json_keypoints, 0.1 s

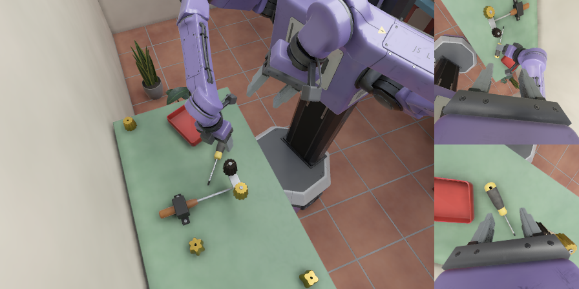R 469 11 97, -18 4 -98, -39 92 11, 56. L 411 106 368, 29 -30 -91, 64 -65 42, 56. Base. Camera 713 376 823, -27 -43 -86, -81 58 -3
{"right": {"points": [491.4, 6.3, 214.5, 483.9, -23.5, 92.5, 454.6, 45.7, 100.9]}, "left": {"points": [375.7, 143.0, 476.7, 435.0, 81.9, 384.0, 386.6, 130.9, 351.9]}, "base": [0.0, 0.0, 0.000]}

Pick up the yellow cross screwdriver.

{"right": {"points": [481.7, 4.4, 218.2, 489.6, -26.3, 96.4, 450.9, 38.4, 101.0]}, "left": {"points": [375.6, 142.7, 476.7, 435.0, 81.6, 384.0, 386.6, 130.7, 351.9]}}
